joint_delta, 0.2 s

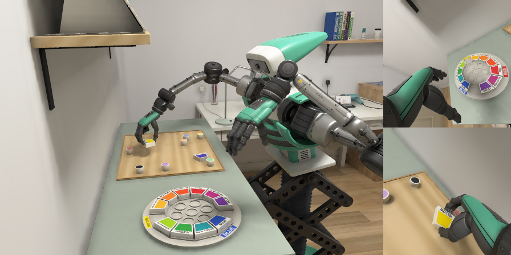R joints 128 47 -122 97 85 -45 38, 619 -173 81, 0 0 -100, 96 29 1, 40, tips 15 18 124, 23 73 125, 7 74 125, -10 42 56, -22 41 51. L joints 123 106 -65 135 92 -100 43, 336 386 255, 0 0 -100, -96 -29 0, 96, tips 15 12 123, 21 -106 124, 4 -106 125, -13 -107 122, -28 -104 102. Torso joints 185. Base. Camera 592 1138 570, -12 -94 -32, -99 14 -2

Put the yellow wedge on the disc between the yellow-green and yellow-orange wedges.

R496419515512451473637485t502528492i498484496m499486495r500500501l500500500 L501500501499501499500500 B500500500
